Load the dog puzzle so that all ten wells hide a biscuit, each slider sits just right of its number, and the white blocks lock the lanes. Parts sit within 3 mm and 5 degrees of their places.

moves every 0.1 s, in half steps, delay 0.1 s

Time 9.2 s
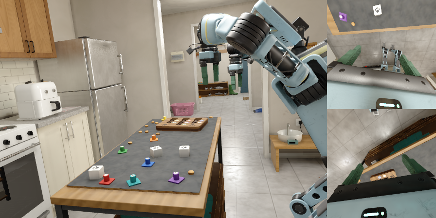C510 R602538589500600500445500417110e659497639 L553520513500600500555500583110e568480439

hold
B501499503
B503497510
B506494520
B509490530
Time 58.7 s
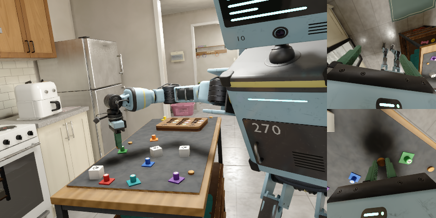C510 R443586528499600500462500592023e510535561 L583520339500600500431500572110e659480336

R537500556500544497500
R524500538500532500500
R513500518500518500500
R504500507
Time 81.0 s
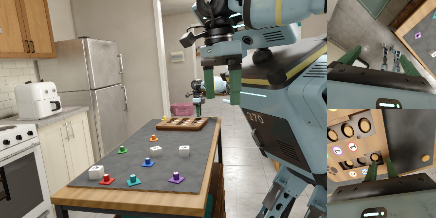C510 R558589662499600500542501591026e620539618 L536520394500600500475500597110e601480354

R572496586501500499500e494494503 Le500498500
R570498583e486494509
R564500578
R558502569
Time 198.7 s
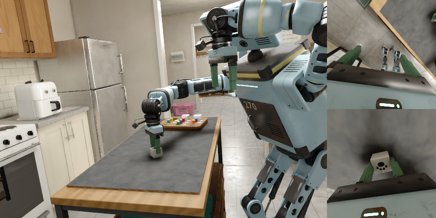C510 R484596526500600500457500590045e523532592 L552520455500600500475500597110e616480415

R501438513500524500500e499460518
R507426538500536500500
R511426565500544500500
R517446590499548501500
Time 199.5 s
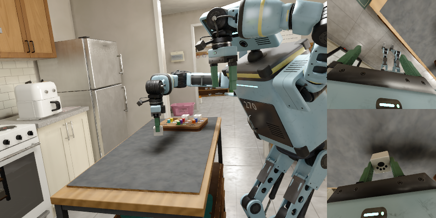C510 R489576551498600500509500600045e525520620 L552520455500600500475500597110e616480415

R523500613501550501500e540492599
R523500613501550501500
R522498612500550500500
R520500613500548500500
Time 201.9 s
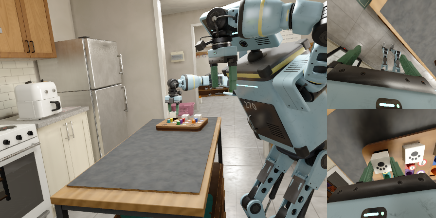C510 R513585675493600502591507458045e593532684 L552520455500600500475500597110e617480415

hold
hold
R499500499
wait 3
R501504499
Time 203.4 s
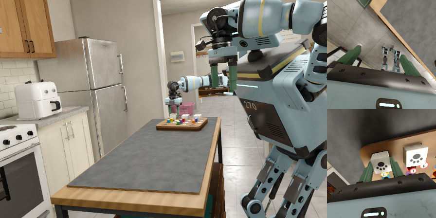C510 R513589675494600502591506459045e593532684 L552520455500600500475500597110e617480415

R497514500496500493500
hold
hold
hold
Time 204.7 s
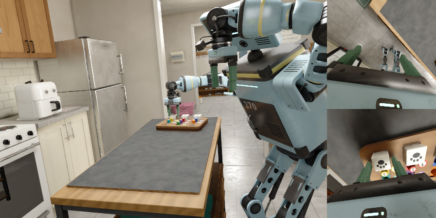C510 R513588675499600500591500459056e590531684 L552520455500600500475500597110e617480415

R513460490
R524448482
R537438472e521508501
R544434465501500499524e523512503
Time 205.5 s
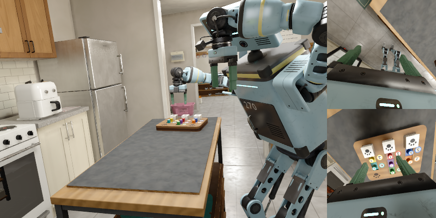C510 R524566666499600500591501459080e596533685 L552520455500600500475500597110e617480415

R527466479e510484499
R516480487e506488500
R506492494
hold
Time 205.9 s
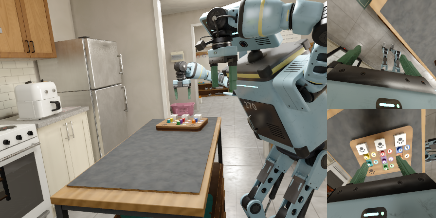C510 R531557660500600500591500459080e598530685 L552520455500600500475500597110e617480415

hold
hold
hold
hold
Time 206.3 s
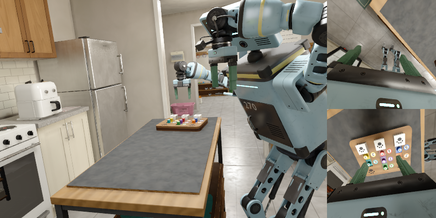C510 R531557660500600500591500459080e598530685 L552520455500600500475500597110e617480415

hold
hold
hold
hold
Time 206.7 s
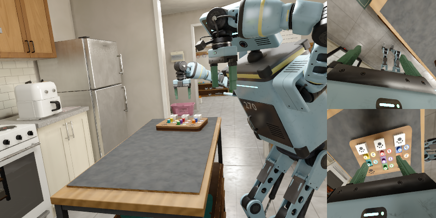C510 R531557660500600500591500459080e598530685 L552520455500600500475500597110e617480415

done
